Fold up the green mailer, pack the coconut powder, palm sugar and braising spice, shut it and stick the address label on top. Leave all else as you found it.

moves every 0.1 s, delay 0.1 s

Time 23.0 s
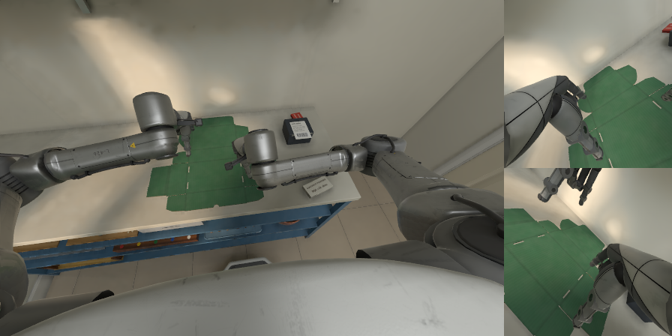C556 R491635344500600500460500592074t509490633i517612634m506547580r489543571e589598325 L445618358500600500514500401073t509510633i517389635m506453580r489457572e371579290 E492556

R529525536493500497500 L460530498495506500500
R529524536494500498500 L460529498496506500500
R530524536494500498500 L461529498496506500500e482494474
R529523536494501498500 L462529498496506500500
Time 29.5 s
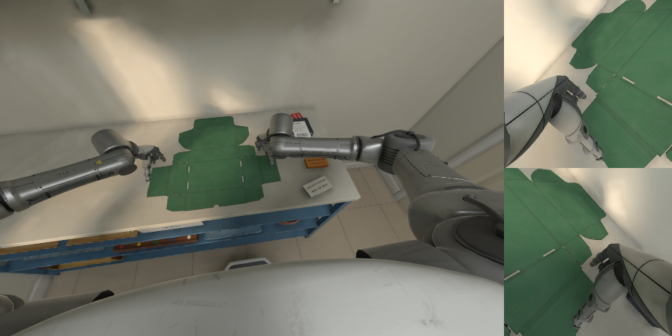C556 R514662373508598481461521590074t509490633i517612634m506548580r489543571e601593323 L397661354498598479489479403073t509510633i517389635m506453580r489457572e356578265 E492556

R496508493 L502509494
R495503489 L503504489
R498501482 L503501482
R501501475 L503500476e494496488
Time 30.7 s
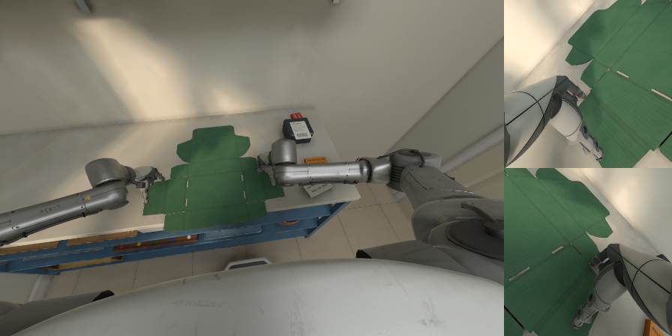C556 R515665349508598482461520590074t509490633i516613634m506548580r489543571e607600314 L401664331497598480489480403073t509510633i516388634m506453580r489457572e351578249 E492556

Ri501495502
Ri501494502
Ri501493502
R501501498i501492502
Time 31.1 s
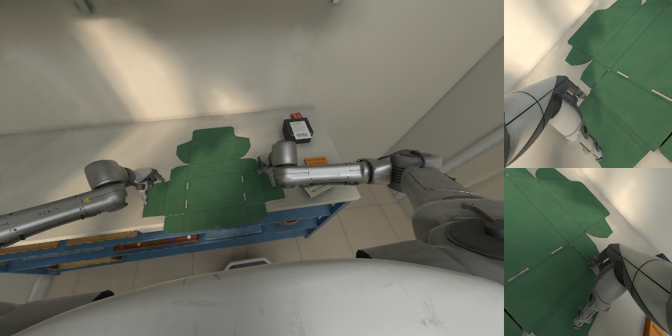C556 R515664349508598482461520590073t509490633i516611634m506548580r489543571e607600314 L401664330498598480489480403073t509510633i516388634m506453580r489457572e351578248 E492556

Ri501492502
Ri501492502
Ri501491502
Ri501491502 Li500499499
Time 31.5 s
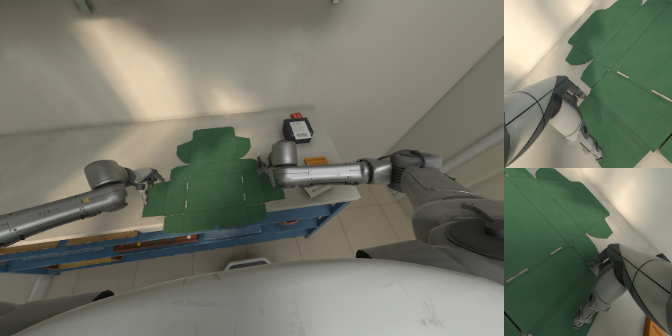C556 R515664349508598482461520590072t509490633i516608635m506548580r489543571e607600314 L401664330498598480489480403073t509510633i516388634m506453580r489457572e351578248 E492556

Ri501491502
hold
Ri501492502
Li501497499
Li501496499
hold
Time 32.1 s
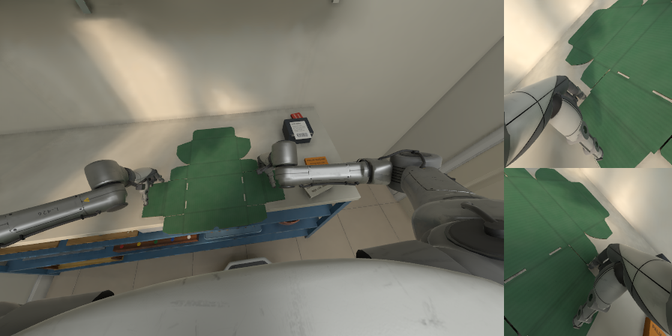C556 R515664349508598482461519590070t509490633i517604636m506548580r489543571e607600314 L401664330498598480489480403072t509510633i516390635m506453580r489457572e351578248 E492556

Ri500494501
Ri500495501 Li500498499
hold
Ri500496501
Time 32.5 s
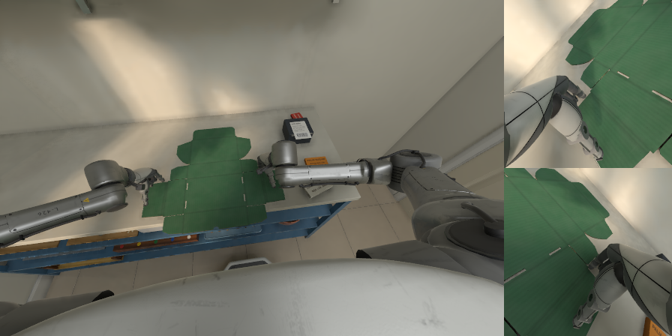C556 R515664349508598482461519590069t509490633i517604637m506548580r489543571e607600314 L401664330498598480489480403073t509510633i516388634m506453580r489457572e351578248 E492556

Ri500497500
Ri500498500
R502499498 L500497499
R502490498i500498500 L500489499
R496484495 L502482504t501496501i500502501
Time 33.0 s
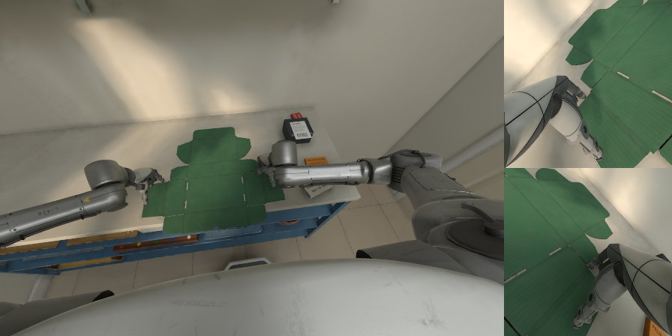C556 R515664349508598482461520590070t509490633i516604636m506548580r489543571e607600314 L401664330498598480489479403073t509510633i516389635m506453580r489457572e351577248 E492556

R479487484502500501500i500507499 L504482518498498500500t501492501i500506501
R464495473504500502500i500509498 L505487531496497500500t502490500i500509500
R457500469505500502500i500507498 L506490538495496500500t502490500i500510500
R456500469505500502500i500503499e461524502 L507491539496496501500t502490499i500509499
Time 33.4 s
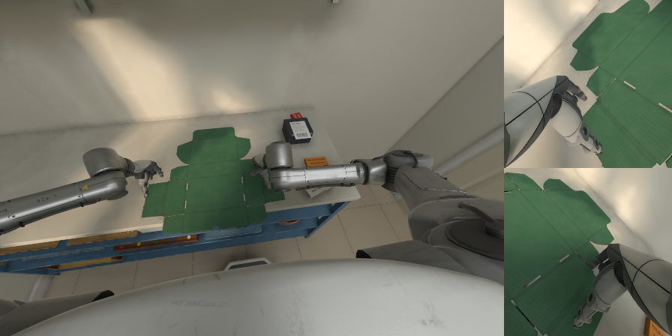C556 R507660343507599484461517590072t509490633i516609635m506548580r489543571e602603315 L402658337498597477491477403061t510502634i516397636m506453580r489457572e351575255 E492556

R456499467505500502500e459522501 L508490539496496501500t502490496i500509496
R456499467505500502500e457522499 L508490538496496501500t503490493i500510493
R457500467504500502500 L507491538496496500500t503491490i500510490
R457500467504499502500 L507492538496496500500t501496495i500504495
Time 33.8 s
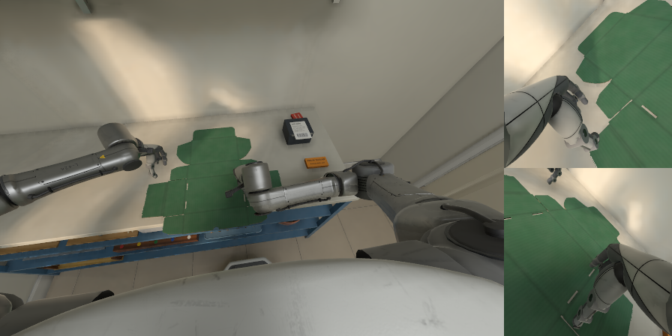C556 R489660330504600491461510592073t509490633i516610635m506548580r489543571e586614314 L404655353499595470497470405040t513488630i517410631m506453580r489457572e358577270 E492556

R457500468505499502500 L508494538497496501500t501497496i500504496
R459502470505500502500e456515492 L509497538497496501500t501498498e526501538
R468508475504500502500e465511492 L509501538497496500500
R478514482e478509491 L510502539496496500500t500500502
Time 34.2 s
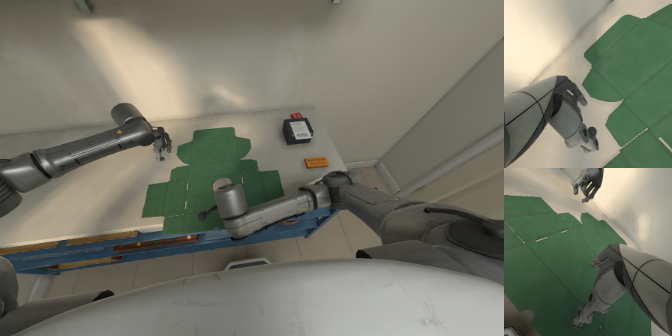C556 R471661317502600498460503592073t509490633i516611635m506548580r489543571e567622310 L407653369502593464502464407030t514482623i517418624m506453580r489457572e367578285 E492556

R490518491501500501500e491507492 L511505537496496501500t500496502i501506498m500500499r500499498
R498515496502500502500e500504495 L511504538497496501500t500500499i500500499m500499500r500499500
R502508498507500504500 L509505538497496501500t500501499m500500501
R503503497512500505500 L509504538497496500500t500501499i499497501m500500501r500500501
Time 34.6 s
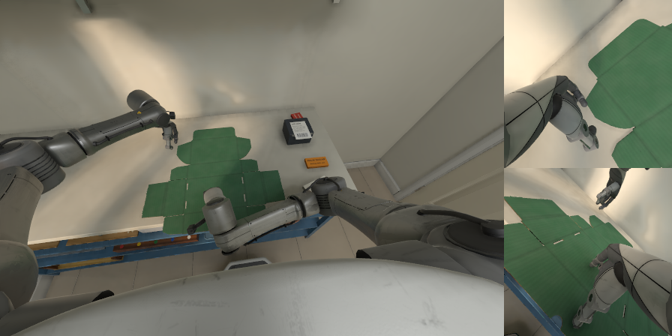C556 R465667313500600501460499592073t509490633i516611635m506548580r489543571e561625307 L411655385504591458507458410026t515480624i517421623m506453579r489456571e382579300 E492556

R503502496514500506500 L509504537497496500500
R503502495515500507500i500502499 L508504533498496501500t500499499
R504504495516500507500 L506506519
R504505494515500506500t500502501i500503499e506503495 L503508505
